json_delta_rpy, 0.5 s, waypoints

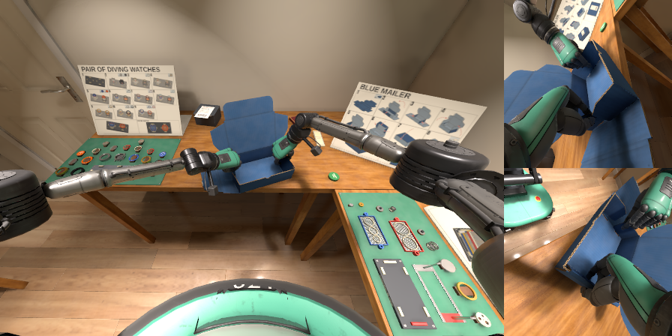R 588 -142 921, 32 -26 -91, -24 91 -35, 4, tips 16 39 123, 15 70 125, 6 44 66, -10 42 59, -21 40 53. L 536 77 927, 42 0 -91, -41 89 -19, 0, tips 16 -42 124, 17 -53 125, 6 -45 63, -10 -43 56, -22 -42 51. Base. Head 0 48. Camera 84 0 1449, 66 0 -75, 0 -100 0

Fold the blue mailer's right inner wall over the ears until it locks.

{"right": {"position": {"x": -0.7, "y": -2.1, "z": 3.7}, "rotation": {"roll": -2.4, "pitch": -1.0, "yaw": -0.1}, "grip": 0.06, "thumb": {"thumb_x": 0.0, "thumb_y": -1.1, "thumb_z": 0.0}, "index": {"index_x": 0.0, "index_y": 1.1, "index_z": 0.0}, "middle": {"middle_x": 0.0, "middle_y": 0.0, "middle_z": 1.0}, "ring": {"ring_x": -0.1, "ring_y": 0.1, "ring_z": 0.4}, "little": {"little_x": -0.7, "little_y": 0.4, "little_z": 0.8}}, "left": {"position": {"x": 0.5, "y": 0.5, "z": -1.1}, "rotation": {"roll": -0.1, "pitch": 0.1, "yaw": 0.0}, "thumb": {"thumb_x": 8.2, "thumb_y": -24.2, "thumb_z": -11.1}, "index": {"index_x": 7.0, "index_y": 29.0, "index_z": -17.0}, "middle": {"middle_x": 0.0, "middle_y": 0.0, "middle_z": -0.1}, "ring": {"ring_x": -0.1, "ring_y": -0.2, "ring_z": -0.1}, "little": {"little_x": 0.4, "little_y": 0.0, "little_z": -0.1}}}
